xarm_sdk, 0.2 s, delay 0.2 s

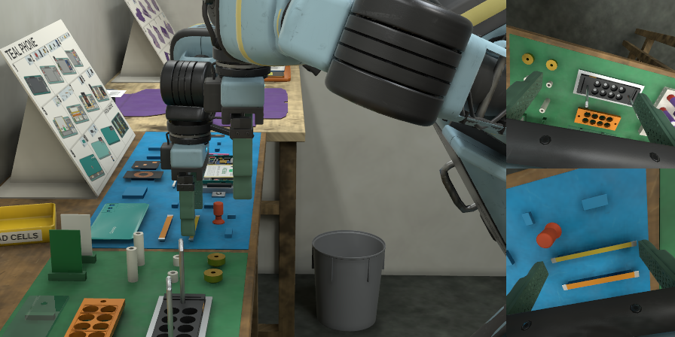R 491 -33 28, 0 0 -100, 0 100 0, 110. L 396 238 182, 1 -1 -100, -4 100 -1, 110. Base. Camera 346 1180 477, 4 -95 -29, -100 -4 0
right.set_servo_cartesian([490.8, -32.9, 27.5, 179.9, 0.0, -179.9])
right.set_gripper_position(850)
left.set_servo_cartesian([395.8, 238.1, 182.0, -179.7, 0.4, -177.8])
left.set_gripper_position(850)
base.move(0.0, 0.0, 0.0)

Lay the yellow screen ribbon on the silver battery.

right.set_servo_cartesian([488.7, -32.1, 22.3, 179.9, 0.0, -179.8])
left.set_servo_cartesian([395.7, 238.4, 181.9, -179.7, 0.4, -177.8])
base.move(-0.1, 0.0, 0.0)
